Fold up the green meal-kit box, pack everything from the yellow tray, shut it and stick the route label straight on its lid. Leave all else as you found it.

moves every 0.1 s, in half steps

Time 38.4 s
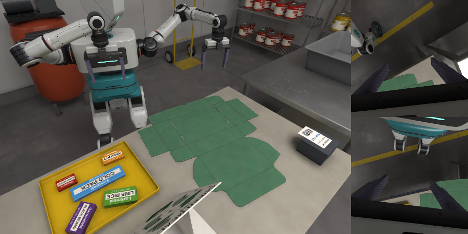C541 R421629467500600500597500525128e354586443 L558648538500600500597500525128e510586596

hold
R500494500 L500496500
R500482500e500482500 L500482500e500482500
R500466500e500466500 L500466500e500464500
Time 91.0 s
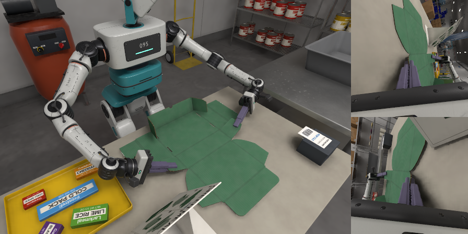C541 R501674377584542534466590473002e390625402 L574674435448541425466410474002e559637540

R494490504484488490500 L498494508488512486500
R490482512470476479500 L492486514476522476500
R484480520464468479500 L488484522473530469500
R482482520462466481500 L486486524473532465500
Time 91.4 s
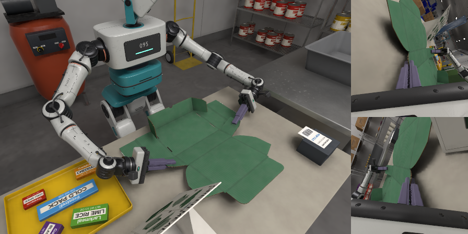C541 R499671379585538537483586452003e387626403 L572671437444537425449414495003e559638542

R480486520458468483500 L486488524475530464500
R478490522456468485500 L486492526477530460500
R478494520456468485500 L486496526479530458500
R478500518456468487500 L488500524479530460500
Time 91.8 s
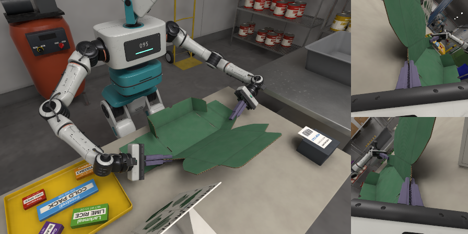C541 R496669383583538541502571430003e384626403 L569668441441537428432429519003e559639545

R480504514456468487500e500490496 L492506522479530462500
R482506512456468485500e506492494 L494510520477530462500
R484508508458468483500 L496512518475530462500
R486510506460470481500 L500512514475528464500
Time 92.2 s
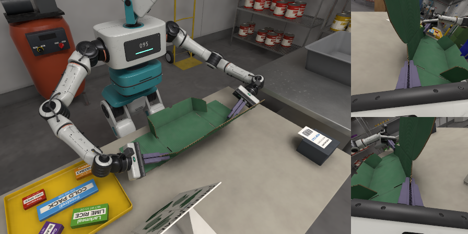C541 R492669386579539547530543415003e384626403 L567669445436538433424457549002e559639545

R488510502462470479500 L502512510473528465500
R490510498464468479500 L504512508473530467500
R494510496464466481500 L506510504475532470500
R496508494464468483500 L506510502475532470500
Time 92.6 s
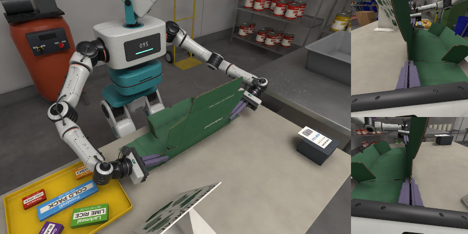C541 R491670386575536555552517417002e391629403 L568670446430536439431483570002e559636537

R496506496460472481500 L504508502475528466500
R496504498458478479500 L502506504473522463500
R496502502458482479500 L500506506471518463500
R496502502458484479500 L500504506471516465500
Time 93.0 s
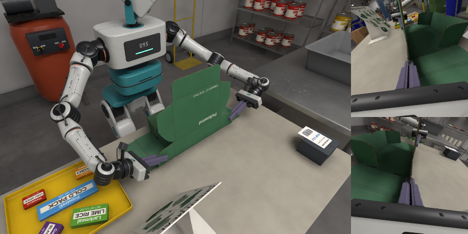C541 R490671386572540557567480429002e394629403 L567671447428540443446521582002e559635534

R496502504456484479500 L498504506471516463500
R496502504456484479500 L498504506471516463500
R494502506456488479500 L498506506471512463500
R494502506456490477500 L496506508471510461500
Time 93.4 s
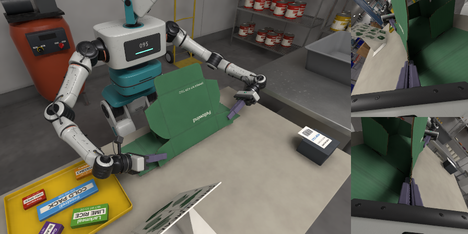C541 R490671388573543553568452445002e388630404 L566670448432543441462549579002e559638541

R494504506456492477500 L494506510471508461500
R494502506456494477500 L494508510471506461500
R494502508456496477500e448494513 L494508510471506461500
R494502508460496479500 L496508510473504463500
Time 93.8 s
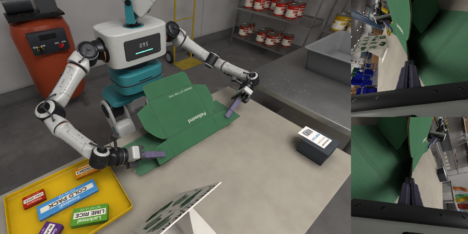C541 R488672390579545542558423473002e377630407 L564671450441544432487578561002e557643553

R496502504476498488500 L498506506484502478500
hold
hold
R502500498494502496500
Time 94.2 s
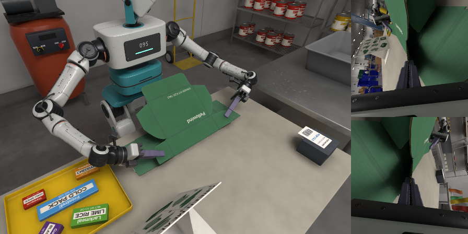C541 R488672391579545541557421477002e375630408 L564671450443543430490581558002e556644556

hold
hold
L502510504
hold
hold
